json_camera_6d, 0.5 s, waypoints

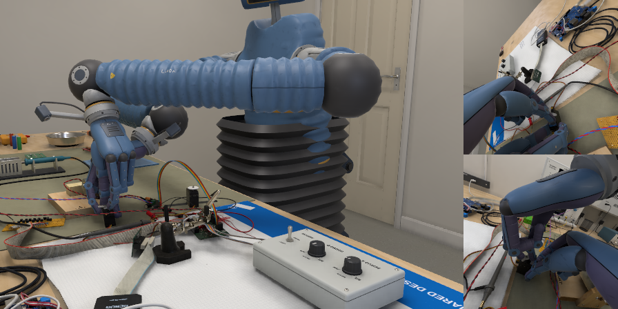R -243 105 834, -8 95 -29, -94 -17 -30, 11, tips 16 22 145, 14 57 143, 7 38 69, -10 35 58. L -232 88 803, -7 96 26, -65 -24 72, 3, tips 17 -26 144, 15 -50 142, 6 -37 71, -9 -35 60. Camera 292, 1 -98 -19
{"right": {"position": [-0.243, 0.105, 0.834], "rotation": [0.339, -0.249, -0.907, -0.938, -0.169, -0.304], "gripper": 0.011, "thumb": [0.016, 0.022, 0.145], "index": [0.014, 0.057, 0.143], "middle": [0.007, 0.038, 0.069], "ring": [-0.010, 0.035, 0.058]}, "left": {"position": [-0.232, 0.088, 0.803], "rotation": [-0.755, 0.120, -0.645, -0.652, -0.235, 0.721], "gripper": 0.003, "thumb": [0.017, -0.026, 0.144], "index": [0.015, -0.050, 0.142], "middle": [0.006, -0.037, 0.071], "ring": [-0.009, -0.035, 0.060]}}

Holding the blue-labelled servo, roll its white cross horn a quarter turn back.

{"right": {"position": [-0.243, 0.106, 0.833], "rotation": [0.338, -0.249, -0.908, -0.938, -0.168, -0.303], "gripper": 0.026, "thumb": [0.015, 0.010, 0.144], "index": [0.015, 0.067, 0.142], "middle": [0.006, 0.037, 0.074], "ring": [-0.010, 0.033, 0.064]}, "left": {"position": [-0.233, 0.089, 0.803], "rotation": [-0.755, 0.120, -0.645, -0.652, -0.236, 0.720], "gripper": 0.024, "thumb": [0.016, -0.012, 0.144], "index": [0.015, -0.072, 0.141], "middle": [0.006, -0.034, 0.077], "ring": [-0.009, -0.033, 0.066]}}
